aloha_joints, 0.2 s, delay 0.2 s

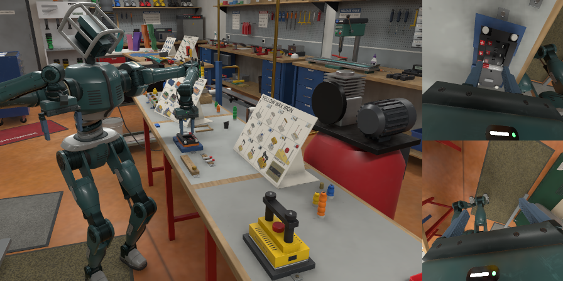R joints 110 75 -85 117 -74 108 -134, 358 -333 232, 0 0 -100, 0 -100 0, 110. L joints 103 64 -110 121 -89 81 25, 380 267 76, -1 0 -100, -51 -86 0, 43. Torso joints 391. Base. Camera 1484 -847 622, -61 71 -36, 76 65 -1
[1.799, 1.123, -1.914, 2.118, -1.554, 1.407, 0.442, 0.39, 1.912, 1.301, -1.491, 2.049, -1.291, 1.885, -2.344, 1.00, 0.391, 0.000, 0.000, 0.000]

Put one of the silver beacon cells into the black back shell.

[1.785, 1.121, -1.919, 2.119, -1.569, 1.395, 0.447, 0.31, 1.912, 1.301, -1.491, 2.049, -1.291, 1.885, -2.344, 1.00, 0.391, 0.000, 0.000, 0.000]
